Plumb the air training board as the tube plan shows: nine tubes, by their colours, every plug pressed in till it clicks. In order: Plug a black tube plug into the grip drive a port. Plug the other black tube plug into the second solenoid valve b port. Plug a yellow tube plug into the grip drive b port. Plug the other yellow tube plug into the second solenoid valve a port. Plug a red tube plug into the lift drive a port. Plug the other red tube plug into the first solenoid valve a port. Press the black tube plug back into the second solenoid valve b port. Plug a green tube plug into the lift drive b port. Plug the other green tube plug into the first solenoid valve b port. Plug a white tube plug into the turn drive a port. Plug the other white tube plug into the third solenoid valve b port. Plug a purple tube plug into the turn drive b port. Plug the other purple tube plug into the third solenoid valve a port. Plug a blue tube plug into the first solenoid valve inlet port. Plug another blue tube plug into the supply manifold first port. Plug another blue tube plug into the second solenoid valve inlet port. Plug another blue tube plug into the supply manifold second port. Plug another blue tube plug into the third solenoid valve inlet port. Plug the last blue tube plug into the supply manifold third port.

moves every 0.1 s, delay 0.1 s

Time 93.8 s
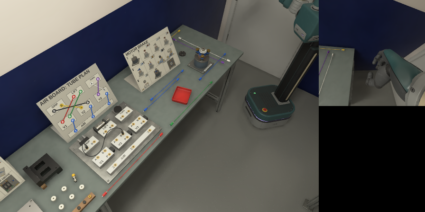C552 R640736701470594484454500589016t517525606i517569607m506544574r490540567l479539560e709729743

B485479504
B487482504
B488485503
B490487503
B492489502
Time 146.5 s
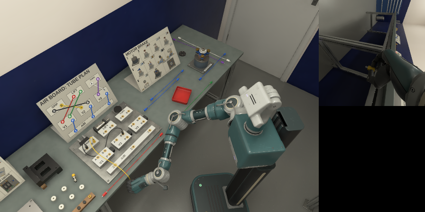C552 R460840376435560547443502418001t518533607i519555608m506543571r490541564l479539557e529785449

R506497495m500500497r500500497l501501498
R515493487m500500497r500500497l500501498
R524483482500501500500
R529472481500502500500m500500497r500501497l500500498
R525461487501504501500e493492493
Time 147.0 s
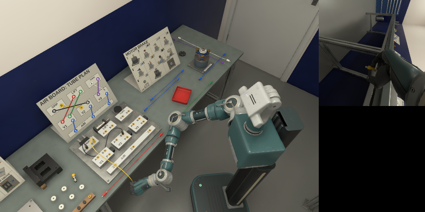C552 R466837372436561547442502418001t518533607i519555609m506543567r490540559l479541554e529786447

R516452496501505501500m500500497l500501498e490486497
R509446503501506501500m500501498r499501499e489483501
R506445507500506500500e489482501
R504446509500506500500e489481501
R501446513501507501500m500501499r500501499e489480502
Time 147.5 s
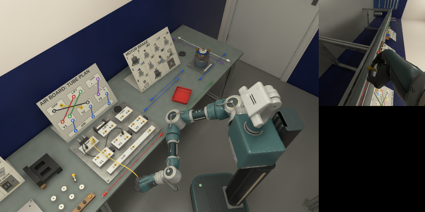C552 R474813371439560552436501423002t518533607i519555609m506544563r490542557l478542551e525779447

R497449520501507501500e490479507
R490455527501507501500
R483463534501507501500
R478473539501507501500
R474482542500506500500
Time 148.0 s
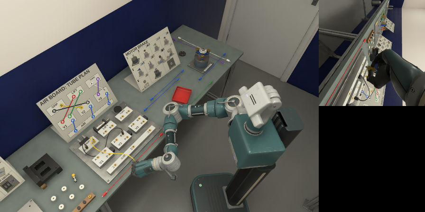C552 R470789383444559559428501431002t518533607i519555609m506545562r490543556l478542551e521769452

R472489544500505500500
R470493544500504501500e507488531
R470495544501504501500
R470495544501504501500
R470496544500504501500
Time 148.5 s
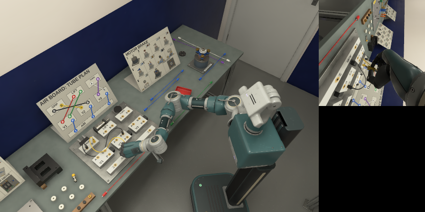C552 R455783406450558564422501438002t518533607i519555609m506545562r490543556l478542551e524763468

R470496545500504501500
R470499545500504501500
R475510537500503501500
R484529524500502501500e507506508
R493538512
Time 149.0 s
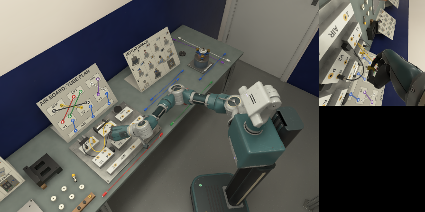C552 R440783429454558568417500444002t518533607i519555609m506545562r490543556l478542551e528761477

R498535503
R501524499
R502511499
R501502499
R501499499
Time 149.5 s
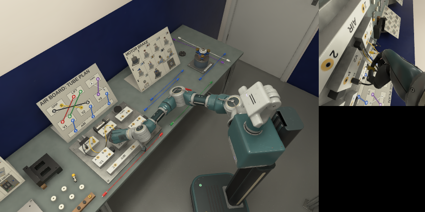C552 R437798432454557568417500444002t518533607i519555609m506545562r490543556l478542551e531766478

hold
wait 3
R501502498503500500500
R501505497505500500500
R501507495506500500500
R501507496505500500500
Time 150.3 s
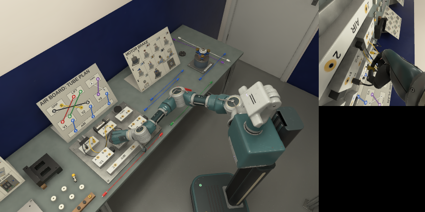C552 R437799432454555570417501444002t518533607i519555609m506545562r490543556l478542551e530767477

R501508496505500501500
R501508497504500501500
R501507498
R501506499
R501505500
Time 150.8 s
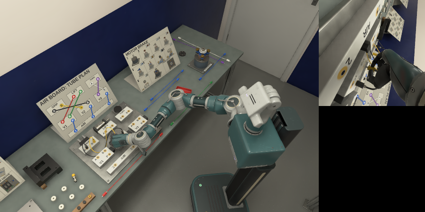C552 R437803430454550574417505445002t518533607i519555609m506545562r490543556l478542551e529769474

R501504499
R501503499
R501503499
R501503499
R501503499
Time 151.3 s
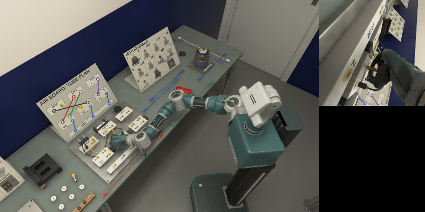C552 R437804431454549574417505445002t518533607i519555609m506545562r490543556l478542551e529770474

hold
R502503499
hold
hold
hold
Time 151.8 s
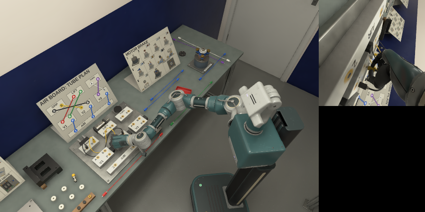C552 R437805430454549574417505445002t518533607i519555609m506545562r490543556l478542551e530770473

hold
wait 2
Rt502518489i504482488
R502502499499500501500t503519488i505481487
R502503499
R502505500499500501500
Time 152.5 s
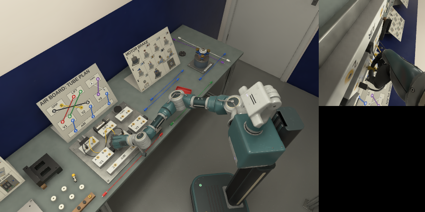C552 R437805430453550573417504445002t517533607i519555609m506545562r490543556l478542551e530770474

R502507500499500501500
R502508499499500501500
R502510499499500501500
R502511500499500501500
R502512500
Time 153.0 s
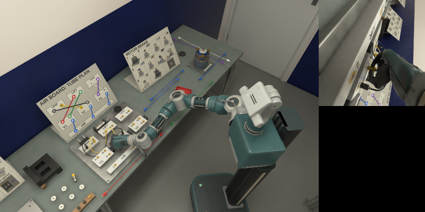C552 R437806430452550572417500445002t517533607i518556609m506545562r490543556l478542551e530771474

R502511500
hold
R502509499
R502506499
R502503499
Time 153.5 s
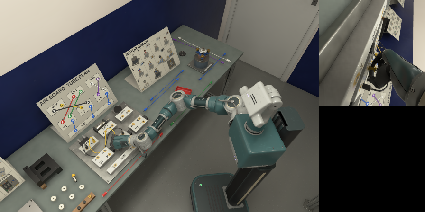C552 R437807430452550572417499445002t516534607i518556609m506545562r490543556l478542551e531772474

R502502499
hold
hold
R502501500t501510495i502489494
R501499500t499500500i500499500
Rt500499500i500501500
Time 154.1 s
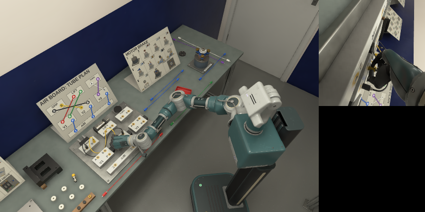C552 R437807430452550572417500445002t517533607i518556609m506545562r490543556l478542551e531771474

Rt500498500i500502500
Rt500497500i500502499
Rt500497501i500502500
Rt500492501i499511499m500499504r500500503l500499501
R502498497t500492500i498511499m500498507r500499504l501498505
